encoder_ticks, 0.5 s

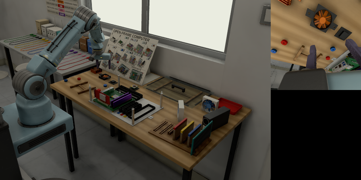R joints -1 52 34 86 -50 61 -9, 608 208 96, 0 0 -100, 61 -79 0, 65. Torso joints 475. Base. Camera -375 -1028 742, 65 60 -46, 68 -73 0
2038,2640,2432,3027,1478,2747,1947,65,475,0,0,2048

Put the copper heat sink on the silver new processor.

1941,2745,2470,2826,1398,2877,1530,65,475,0,0,2048
